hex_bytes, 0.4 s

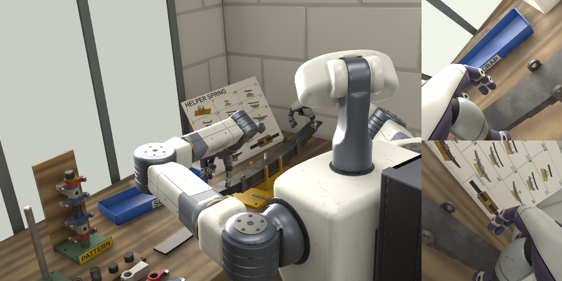R 291 653 1656, 14 97 20, -76 -2 65, 68, tips 15 5 125, 24 88 126, 6 88 126, -10 40 66, -21 39 59. L -38 658 1279, -10 99 -7, 69 2 -72, 68, tips 15 -5 124, 24 -88 126, 6 -88 125, -10 -40 66, -21 -39 60. Base. Camera 1598, -3 38 92, 100 9 0

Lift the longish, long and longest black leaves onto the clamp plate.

8688049D48067EE7FB4A980080080080080080080080080080080080080080080083E8049BC8008008004AC800800800800800800800800800800800800800800800800800800
